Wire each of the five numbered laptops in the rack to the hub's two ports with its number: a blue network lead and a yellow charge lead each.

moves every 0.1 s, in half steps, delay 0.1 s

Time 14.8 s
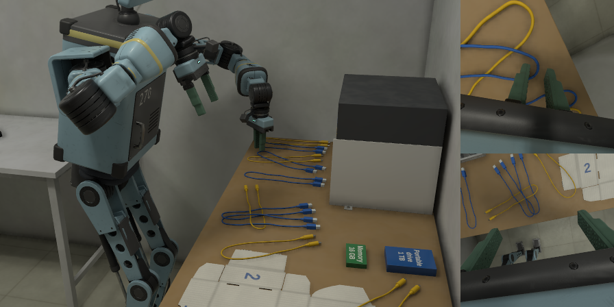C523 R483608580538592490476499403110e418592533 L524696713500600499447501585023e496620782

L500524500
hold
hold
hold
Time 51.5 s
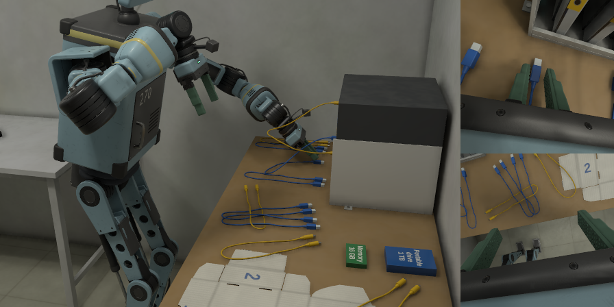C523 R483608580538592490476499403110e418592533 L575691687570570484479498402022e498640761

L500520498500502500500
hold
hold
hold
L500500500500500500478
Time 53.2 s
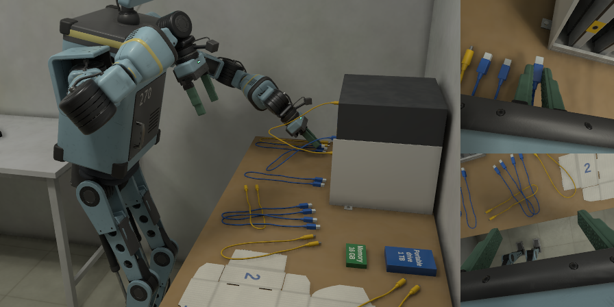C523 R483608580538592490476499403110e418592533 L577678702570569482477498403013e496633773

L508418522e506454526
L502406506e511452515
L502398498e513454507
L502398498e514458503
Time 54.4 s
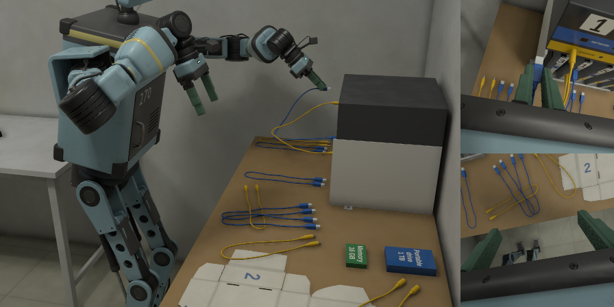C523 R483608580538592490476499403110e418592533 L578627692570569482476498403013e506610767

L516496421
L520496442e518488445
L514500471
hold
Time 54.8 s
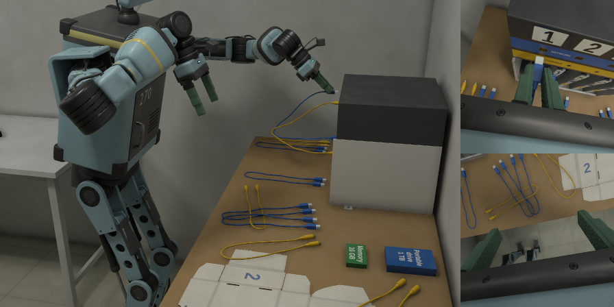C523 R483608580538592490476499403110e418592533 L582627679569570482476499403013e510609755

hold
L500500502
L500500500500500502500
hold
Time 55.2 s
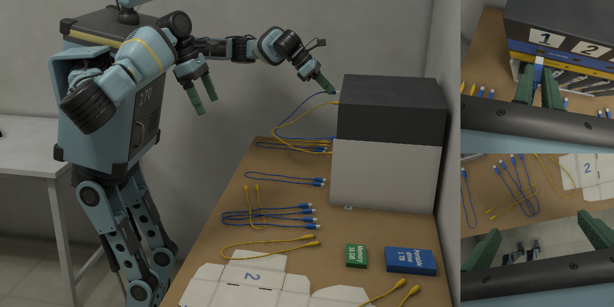C523 R483608580538592490476499403110e418592533 L582627679569570482476498403013e510609755

hold
L508500499500502500500
L516500497
L520500495
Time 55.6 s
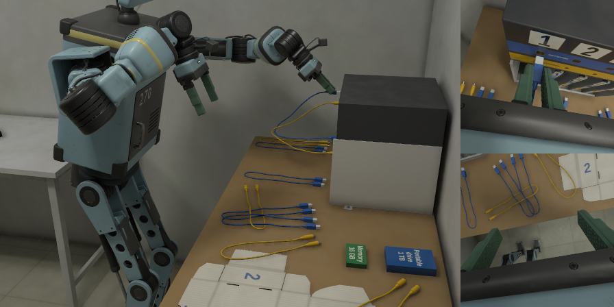C523 R483608580538592490476499403110e418592533 L584627679569570481475498403013e511609754

L520500495
L522500494
L526502494
L528502494
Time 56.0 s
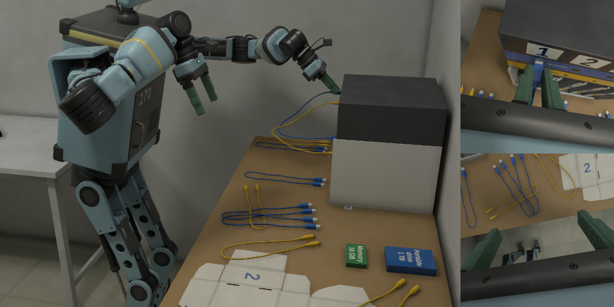C523 R482607581538592490476499403110e418592533 L587627677568571481475498403013e511608751

L528502494
hold
hold
L512502497
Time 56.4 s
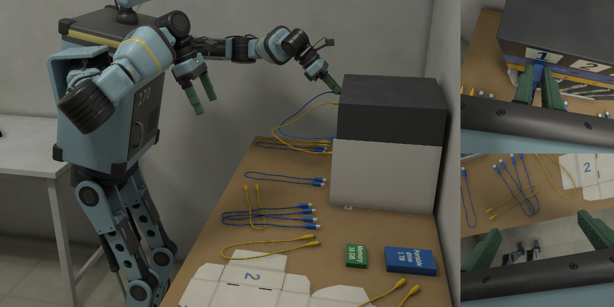C523 R482607581538592490476499403110e418592533 L587627677568571481475498403013e511608750

L504500500
L504500500
L504500500
hold
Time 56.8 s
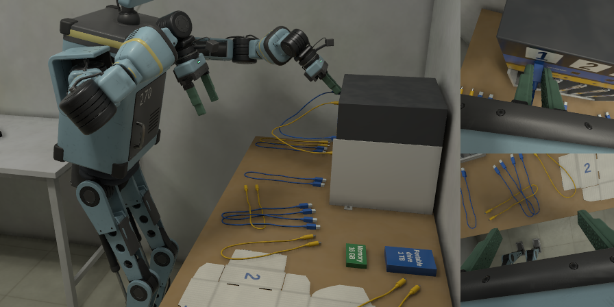C523 R483608580538592490476499403110e418592533 L587627677568570481475498403013e511608751

hold
L504500500500500498510
L504500500500500498509
hold
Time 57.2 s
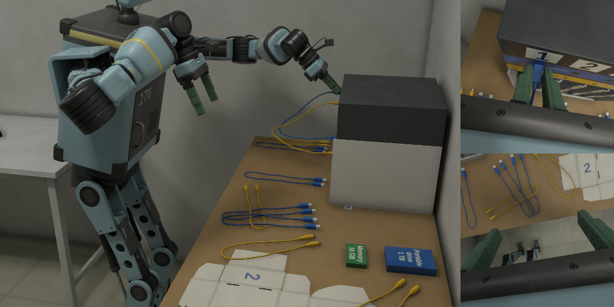C523 R483608580538592490476499403110e418592533 L588627677569570481475498403022e511608751

hold
L496498500
L480486505
L463472511
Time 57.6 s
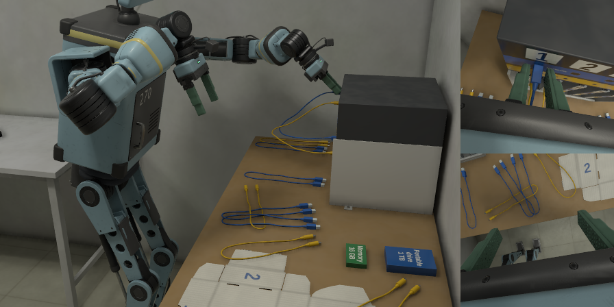C523 R483608580538592490476500403110e418592533 L585625678569570481475499403022e511608752

L458468523
L464476537
L478490556e484494555
L489504571e479500568
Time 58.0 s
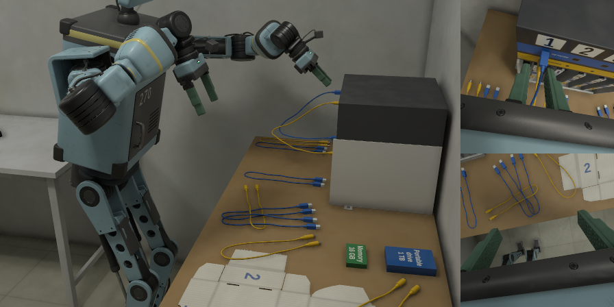C523 R483608580538592490476500403110e418592533 L578621687569570481475499403022e509607761

L498526582500498500500e471512574
L500554584500498500500
L505572568
L510590553
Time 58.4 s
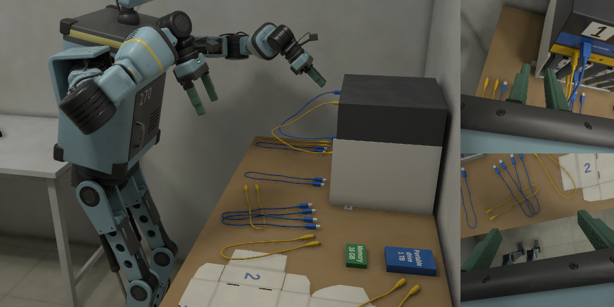C523 R483607580538592490476500403110e418592533 L578630702570569482476499403022e502611775

L511598543
L511598543
L509598543e474528528
L509598545e476526524
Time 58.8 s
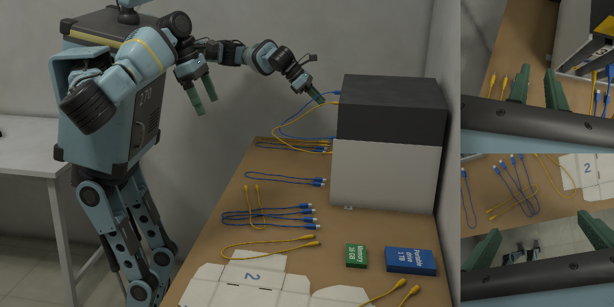C523 R483608580538592490476500403110e418592533 L581651711570569482476499403022e496619782

L511596543e477528518
L511598541e479530514
L509598543e481530509
L509594541e482530505
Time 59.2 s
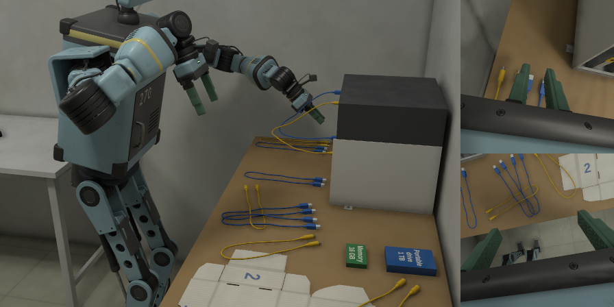C523 R483608580538592490476500403110e418592533 L583675721570570482476499403022e492625785

L509576535e488524501
L506558526e492518501
L501532514
hold
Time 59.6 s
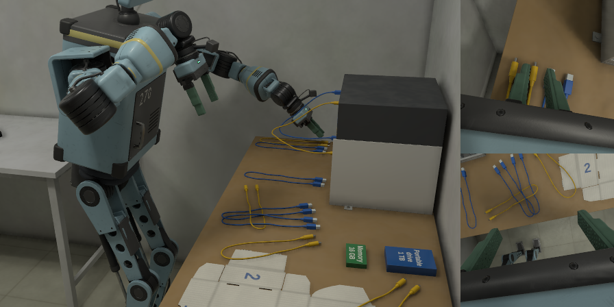C523 R483608580538592490476499403110e418592533 L584685726570569482476498403022e490629785

hold
hold
L510518497
L518534495
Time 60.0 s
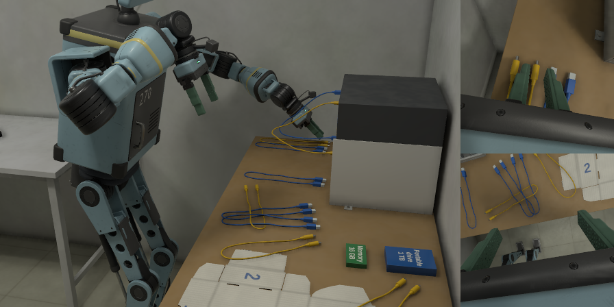C523 R483608580538592490476499403110e418592533 L586687726570569482476498403022e490630784

L514542493
L508534495
L502522498
hold
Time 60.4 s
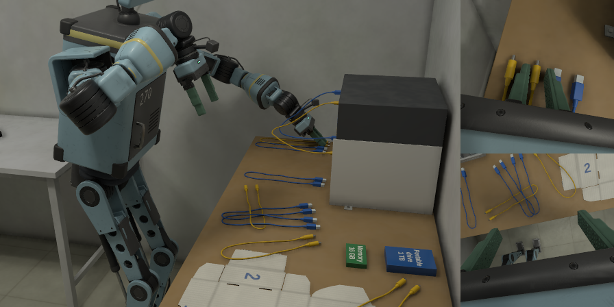C523 R483608580538592490476499403110e418592533 L587693725570569482476498403022e491634780

L500500500
hold
L500500500500502500478
hold
hold
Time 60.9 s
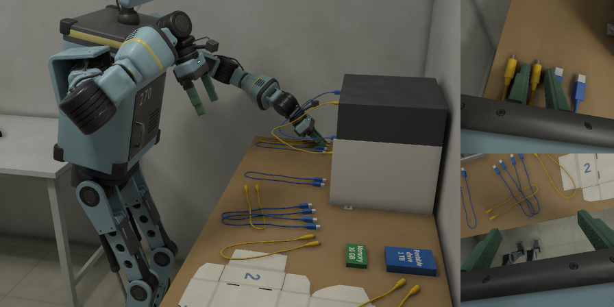C523 R483608580538592490476499403110e418592533 L587693725570569481475498403012e491634781

hold
L500496500
L494472502
L486444505
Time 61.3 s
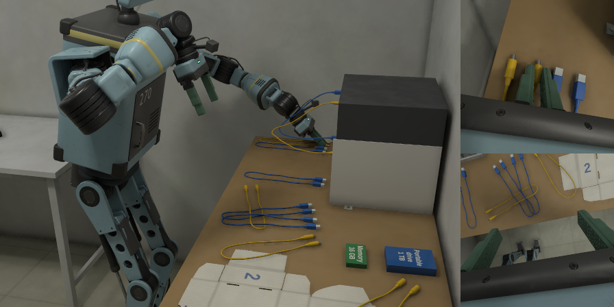C523 R483608580538592490476499403110e418592533 L587691725570569481475498403011e491633782

L479418510
L473404510e489452541
L473396510e489448539
L472398506498500502500e488452533
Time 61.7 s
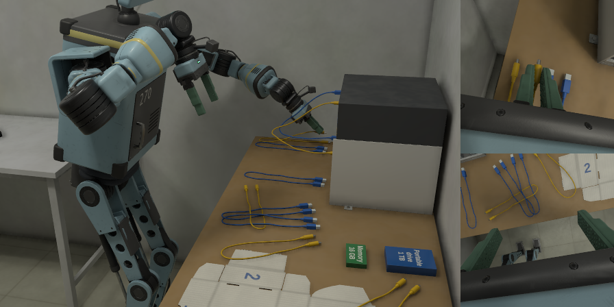C523 R483607580538592490476500403110e418592533 L581672727570569481475499403011e488623790

L473404492e495462520
L474412474
L480440441
L486468411
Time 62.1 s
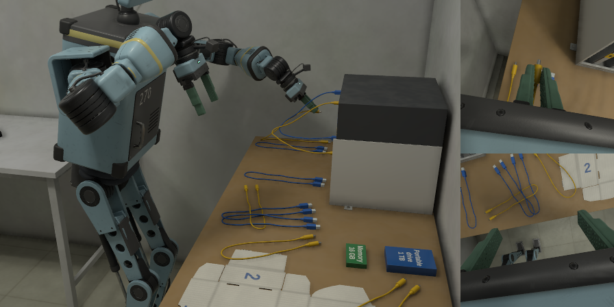C523 R483608580538592490476499403110e418592533 L576655724569569481475498403011e489618791

L489492395
L492498392e547516427
L495506394e545514421
L497518398e538518419
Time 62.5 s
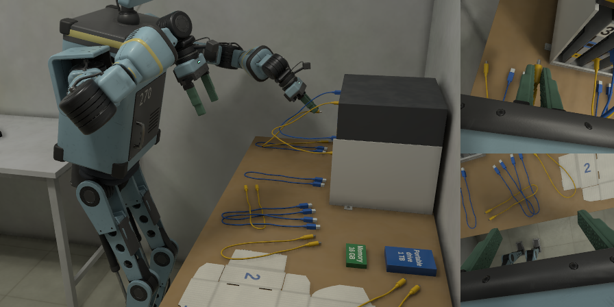C523 R483608580538592490476499403110e418592533 L574653702569570481475498403011e499621776

L506548415
L517570435
L523582454502500498500
L526578466
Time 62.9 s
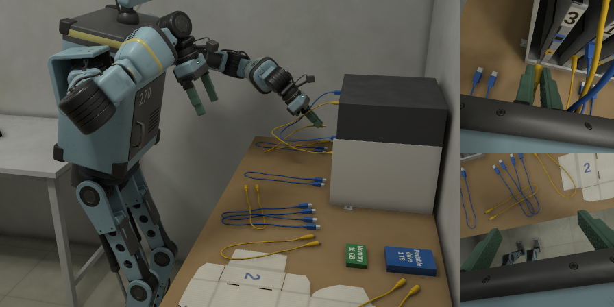C523 R483608580538592490476499403110e418592533 L577664685569570481476498403011e503629762

L530562472
L532538474
L521518482
hold
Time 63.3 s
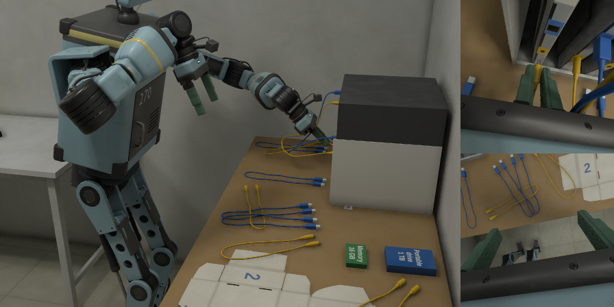C523 R483608580538592490476499403110e418592533 L583675678569570481476498403011e504633753

L500500502
hold
hold
hold
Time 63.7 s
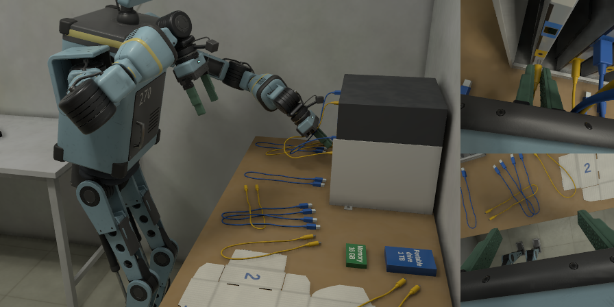C523 R483608580538592490476499403110e418592533 L583675678569569481476498403011e504633753

hold
L508502497
L514502495e507490491
L518500495e509490487
L520500495500502502500
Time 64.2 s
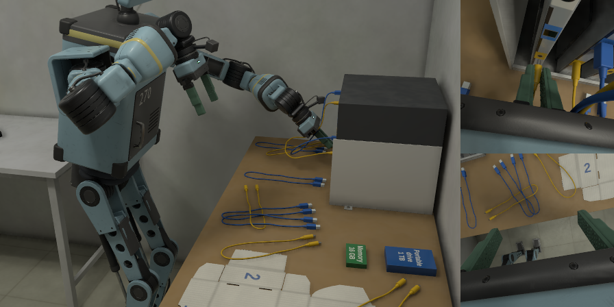C523 R483608580538592490476499403110e418592533 L585676678569569481476498403011e505631752

L524498494
L526498494
L528500494
L528500494
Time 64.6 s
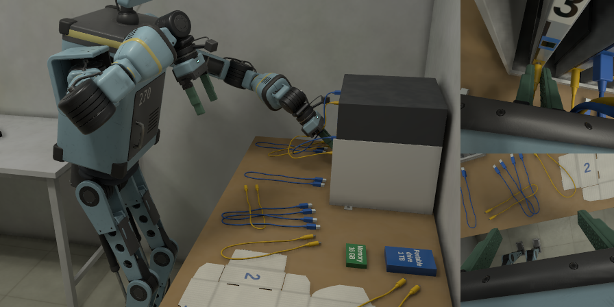C523 R482607580538592490476499403110e418592533 L588676677568571481475498403011e506631749

hold
hold
L512500499
L502500500
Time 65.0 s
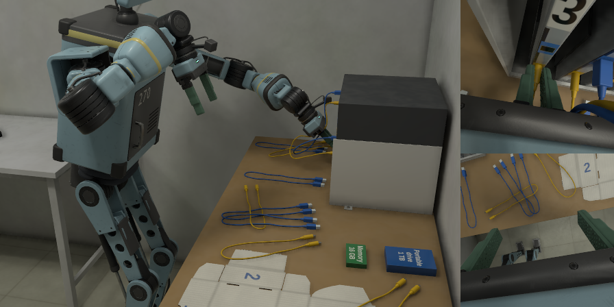C523 R483607580538592490476499403110e418592533 L588676677568571481475498403011e506631748

L502498500
L502500500
hold
hold
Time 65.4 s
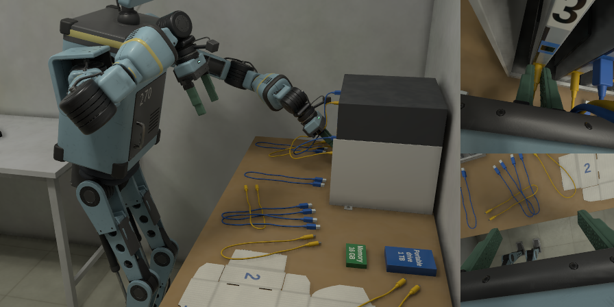C523 R483608580538592490476499403110e418592533 L588676677568570481475498403011e506631749

L502500500500500498512
hold
hold
hold
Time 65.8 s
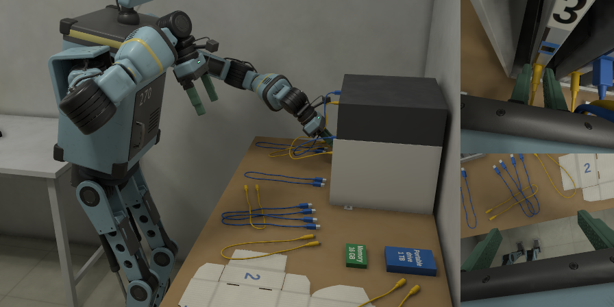C523 R483608580538592490476499403110e418592533 L589675677569570481475498403023e505631749

L498500500
L496500500
L492502503500498500500
hold
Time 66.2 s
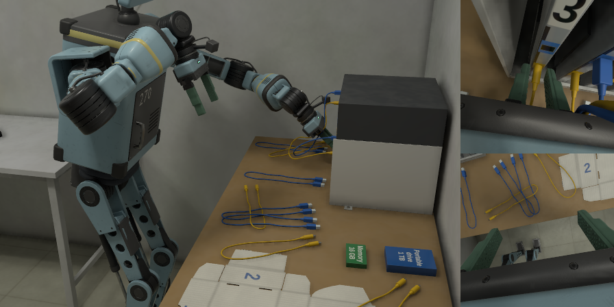C523 R483608580538592490476499403110e418592533 L588675677569570481475498403023e505631750

hold
hold
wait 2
L500500500500500500478
hold
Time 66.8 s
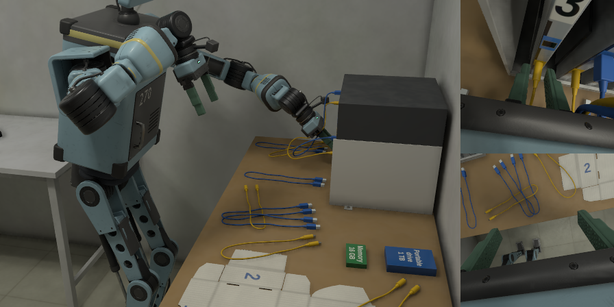C523 R483608580538592490476499403110e418592533 L587676677569570481476498403021e505632750

hold
hold
hold
hold
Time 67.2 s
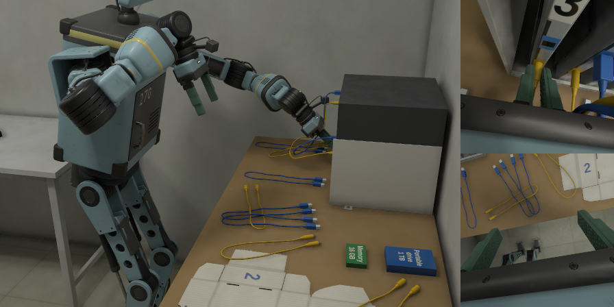C523 R483608580538592490476499403110e418592533 L587676677569570481475498403011e505632750

hold
L498500500
L496500500
hold
hold
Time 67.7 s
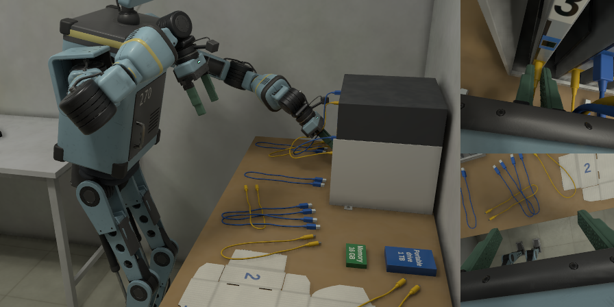C523 R483608580538592490476499403110e418592533 L587676677569569481476498403011e505632751

L506500498500500500500
L516500495
L522500494
L526500494
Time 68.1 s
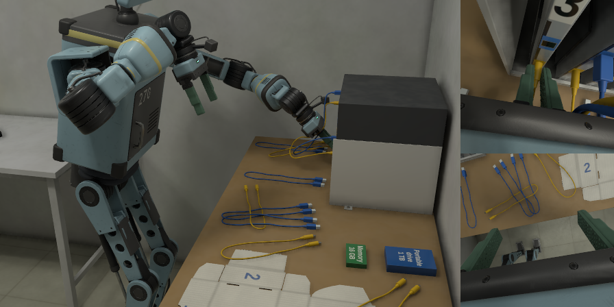C523 R482607581538592490476499403110e418592533 L587676677568571481476498403011e505631749

hold
L524500494
L514500497
L504498498
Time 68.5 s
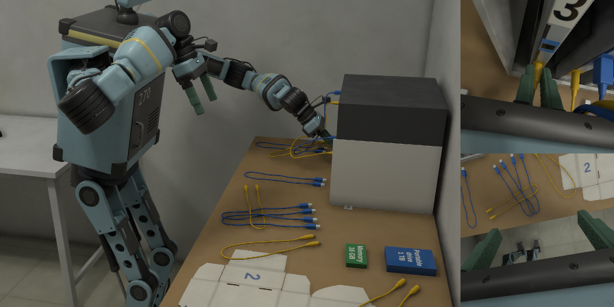C523 R483607580538592490476499403110e418592533 L588676677568571481476498403011e505631749

L502498498
hold
hold
L504498498
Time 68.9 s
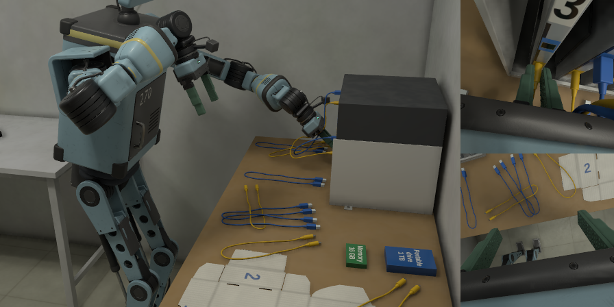C523 R483607580538592490476499403110e418592533 L588676677569570481476498403011e505632750

L504498498500500498512
hold
hold
hold
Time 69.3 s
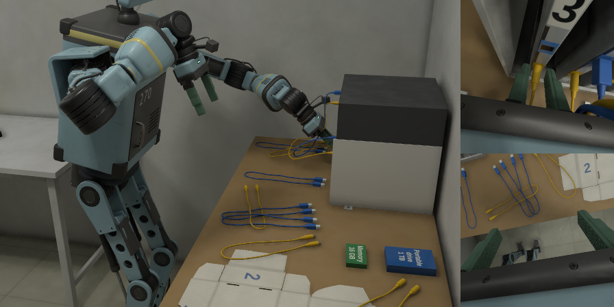C523 R483608580538592490476499403110e418592533 L588675677570569481476498403023e505632749

L496498500
L482488505
L467476510
L461472519e495488540
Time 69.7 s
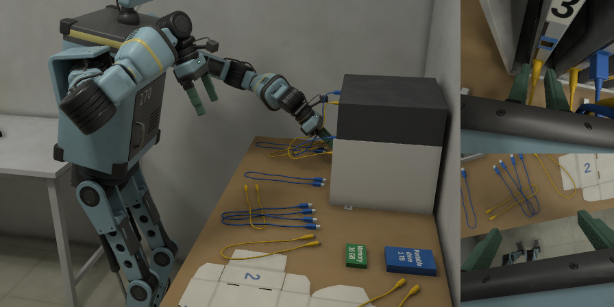C523 R483608580538592490476500403110e418592533 L583672678570569481475498403023e505632753

L468476526e495486542
L483488541
L496502554500498500500
L505510574500494500500
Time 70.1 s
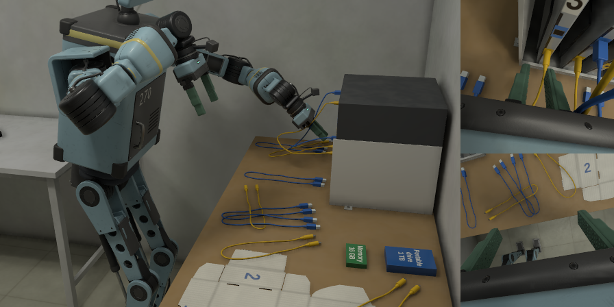C523 R483608580538592490476500403110e418592533 L580670688570569482477498403023e502630763

L510518587500490500500
L513526595500486500500
L515530597500480500500e477498544
L515536597500476502500e481498537
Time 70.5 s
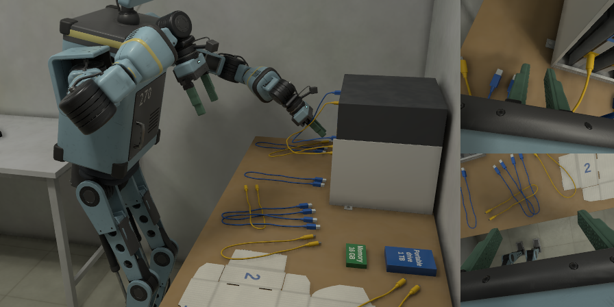C523 R483608580538592490476500403110e418592533 L582675706571569489486498401023e497630773

L517534595500476502500e480502531
L515538595500476502500e480506527
L517530593500476500500e482502525
L511528575500482500500
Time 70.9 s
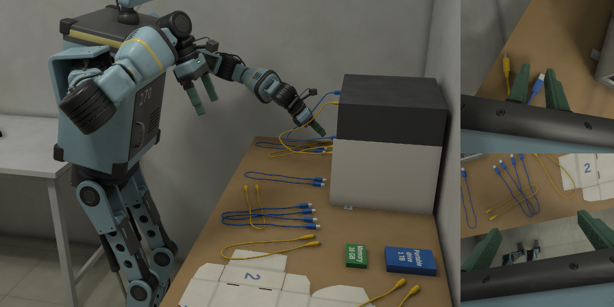C523 R483607580538592490476500403110e418592533 L586682726572570501504498400023e493631779

L508520556500486500500
L504508528
L501504510
hold
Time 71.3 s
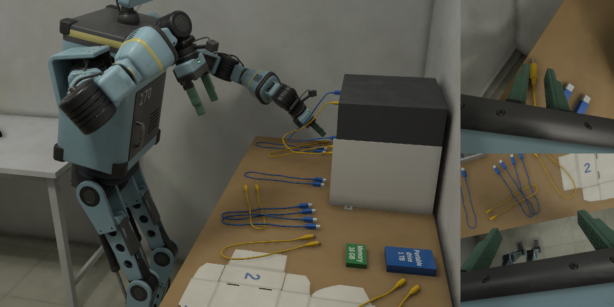C523 R483608580538592490476499403110e418592533 L587685734571570505510497401023e492631781

hold
hold
L506506500500490500500
L512514501500480500500
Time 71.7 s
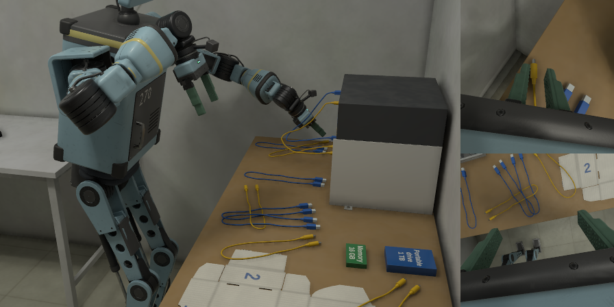C523 R483608580538592490476499403110e418592533 L587685734571570508513498401023e492632780

L514522501500476500500
L512526503502478500500
L508530503500486500500
L502530502
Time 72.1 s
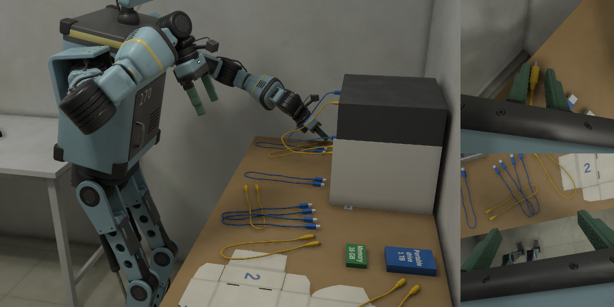C523 R483608580538592490476499403110e418592533 L590692735569570518528497404023e495636773

L500520500
hold
hold
hold
L500500500502500500478
